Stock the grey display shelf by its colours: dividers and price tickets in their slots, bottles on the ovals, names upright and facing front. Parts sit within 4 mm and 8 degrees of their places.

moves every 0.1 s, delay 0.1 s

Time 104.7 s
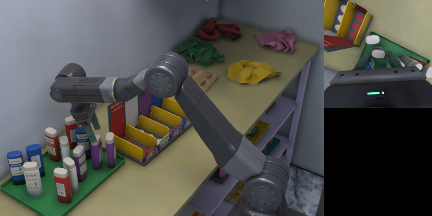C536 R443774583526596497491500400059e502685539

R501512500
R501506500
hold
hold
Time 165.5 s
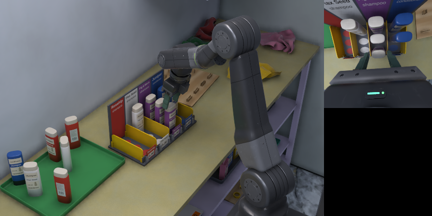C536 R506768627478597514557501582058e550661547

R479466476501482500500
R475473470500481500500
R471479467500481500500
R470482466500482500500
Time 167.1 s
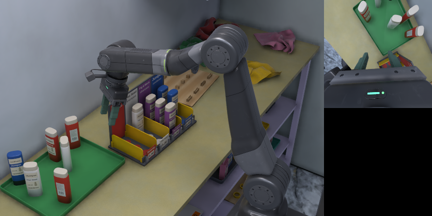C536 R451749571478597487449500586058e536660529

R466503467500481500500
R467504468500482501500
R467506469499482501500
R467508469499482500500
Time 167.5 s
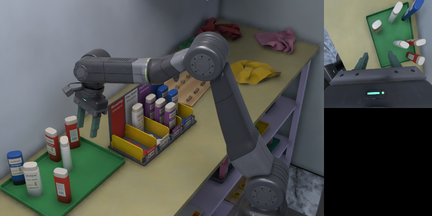C536 R436751556482597481427500568058e525665527

R468512470500481500500
R469517472500481501500
R474524476500482501500
R480529481500484501500
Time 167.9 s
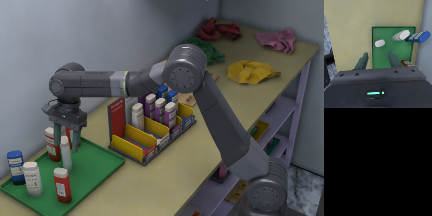C536 R422759544489597477411500545058e511674525

R489526488500487500500
R497519495500491500500
R501509500
hold
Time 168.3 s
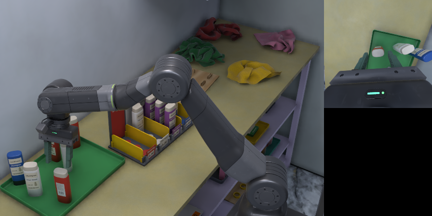C536 R418768541492597476405500531058e505679524

hold
hold
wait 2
R503499501
hold
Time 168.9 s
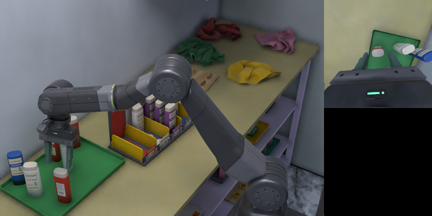C536 R419768541492597476405500532058e505678524

R502499501
hold
hold
R501508500499499500500
R501517500499498500500
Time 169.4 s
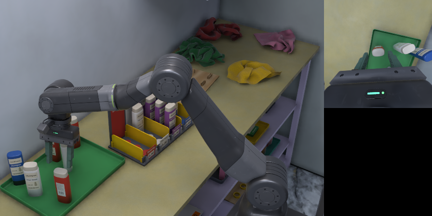C536 R419769541492597475405500531058e505679525

R501520500
R501518500500499501500
R502512500
R502506500
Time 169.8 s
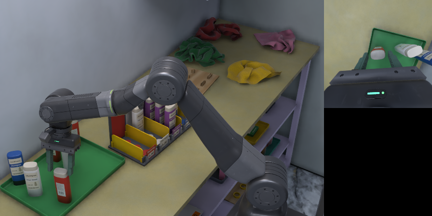C536 R419778541492596475404500530058e502681525

hold
hold
R501499500500500500480
hold
hold
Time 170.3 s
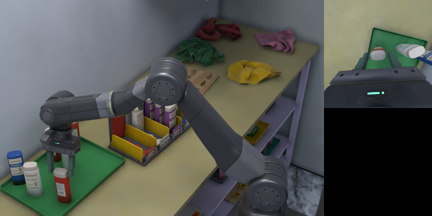C536 R419778541492596475405500530050e502681525

hold
hold
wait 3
R501488501500501500500
R502477501500503500500
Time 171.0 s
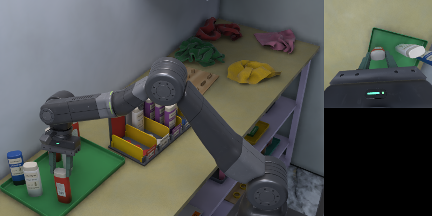C536 R419777541492597475405500530042e503681525

R504469504500509500500
R507467508500515500500
R511467513500518500500
R515471517500518500500
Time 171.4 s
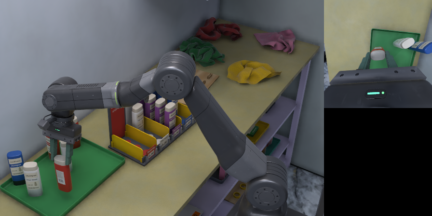C536 R421763545488597477413500549042e510675525

R517475521500518500500
R519479523500518500500
R521482524500518500500
R522484526500518500500
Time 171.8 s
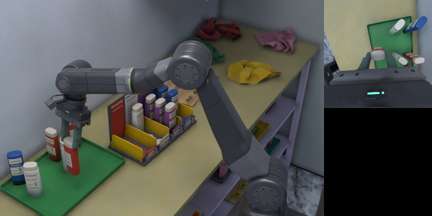C536 R429754554482597481429500571042e520668527

R522485526500518500500
R523487526500519500500
R524489527500519500500
R524490527500518500500
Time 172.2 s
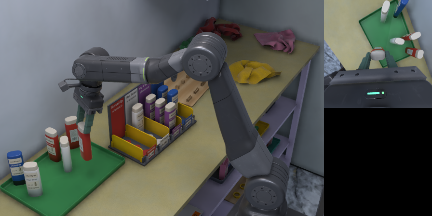C536 R439749566477596487452500588042e529664529

R524493527501518500500
R524495527501518500500
R523495528500518500500
R523497529500518500500
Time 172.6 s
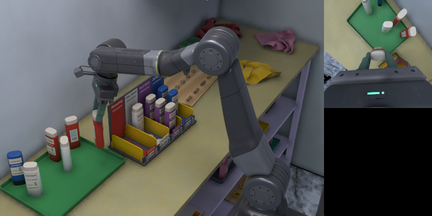C536 R449747579475597494479500598042e536661530

R522499530500518500500
R520501530500519500500
R518504532500519500500
R517505532500518500500
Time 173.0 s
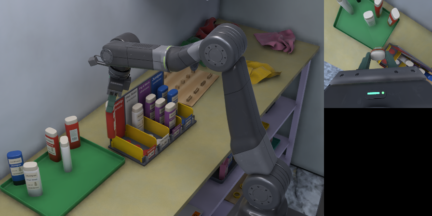C536 R457748593474596502507500600042e539661533

R515508532500518500500
R513511531501518500500
R511517528501518500500
R510523524500518500500
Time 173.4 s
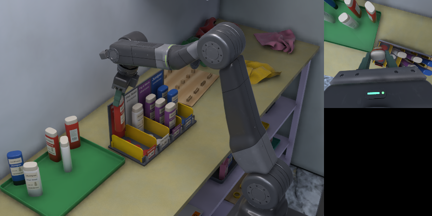C536 R463753606475596509534500594042e537662539

R507528517500518500500
R505530511500518500500
R504526505501515500500
R502519501501510500500
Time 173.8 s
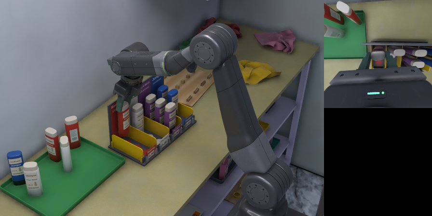C536 R465766612479597515557500582042e533666543

R501509499500505500500
hold
hold
hold
hold
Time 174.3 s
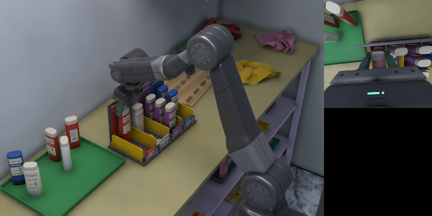C536 R465769612479597516561500579042e532666543

hold
R500499498
hold
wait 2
R501505500
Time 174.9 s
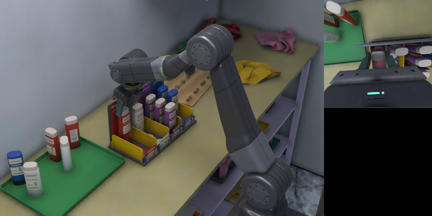C536 R465769612479597516561500579042e532666543

R501512500
R501514499
R500512499501501500500
R500508499
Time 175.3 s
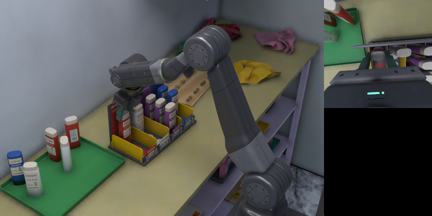C536 R465775612480596517561499579042e529668545

R501505499500500500512
hold
hold
hold
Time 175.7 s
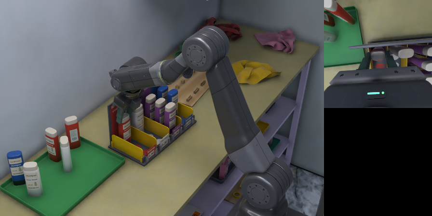C536 R465776612480596517561499579054e529668545

hold
hold
R500490499
R499479498500501500504
R493470490500504500500
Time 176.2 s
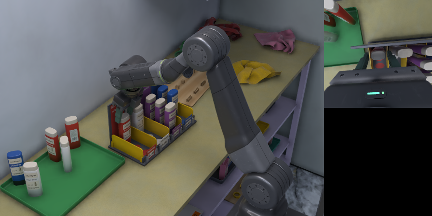C536 R465772612480597517562499578058e530667544

R485466481500509500500
R477470472500513500500
R471477467500514500500
R466485465500515500500
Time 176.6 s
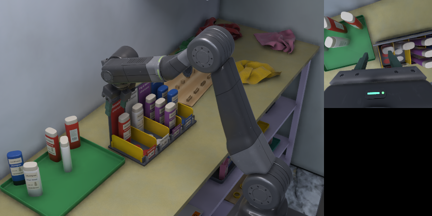C536 R457761603483597519573499569058e531665538

R463491466500516500500
R462494467500516500500
R461496467500515501500
R461498467500515501500
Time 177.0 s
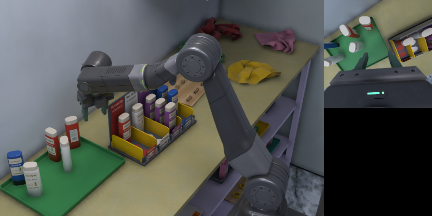C536 R438757586488596524588499547058e521668530

R461499467500515500500
R461500467499515500500
R461501468499516501500
R462502468500516501500
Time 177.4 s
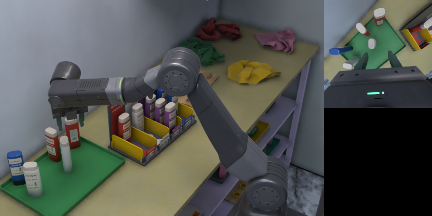C536 R420757572494597525597499524058e507677525

R462504467500514501500
R461506467500510501500
R462508468500506500500
R466513471
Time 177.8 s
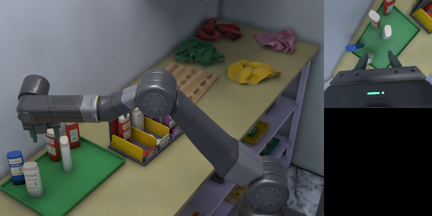C536 R403760557499597526600499508058e492691519

R471517476
R482517485
R492515493
R498508498
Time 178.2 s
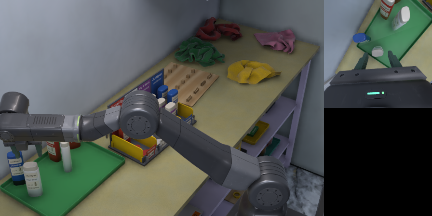C536 R393767550499597526600499508058e484702515

hold
R502499500
hold
R502500500
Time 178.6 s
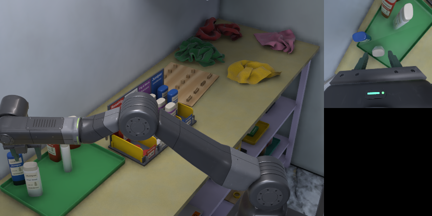C536 R393768549498597526600499508058e484702515

R501507500
R501515500500501501500
R502519500
R502518500
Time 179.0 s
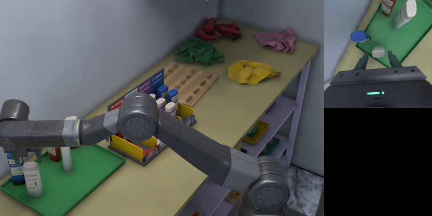C536 R393774549498597526600500507058e484703515

R502512500
R501505500
hold
hold
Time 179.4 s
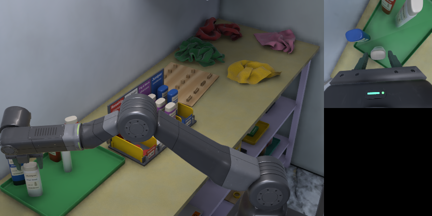C536 R393778549498597526600500507058e483703515

R502499501500500500480
hold
hold
R501499500
hold
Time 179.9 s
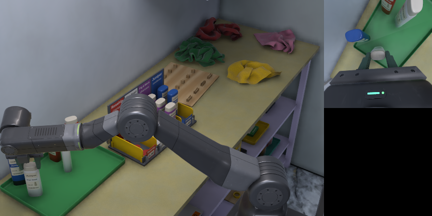C536 R393778549498597526600500507042e483703515

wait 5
R502499501
hold
hold
hold
R502488500500499500500
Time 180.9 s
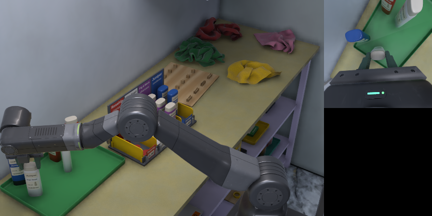C536 R393778549498597526600500507042e483703515

R504477502500498500500
R513467507500494500500
R525464514500490500500
R536469520500488500500
